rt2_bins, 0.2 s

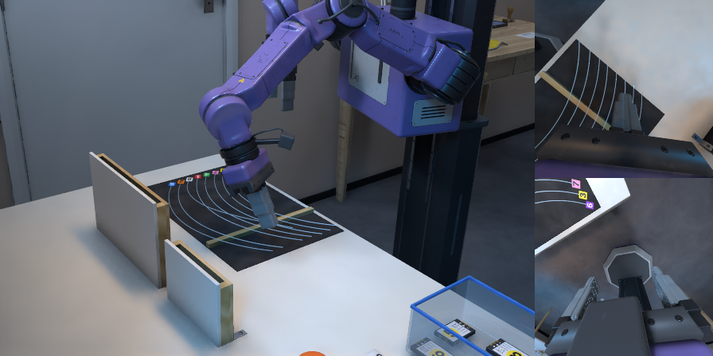R 358 -9 139, 0 0 -100, 0 -100 0, 94. L 535 407 53, -30 28 -91, 68 73 0, 0. Camera 899 1374 613, -32 -85 -42, -94 34 2

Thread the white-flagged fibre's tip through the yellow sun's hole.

0 128 128 128 128 128 128 0 128 128 129 128 128 128 255
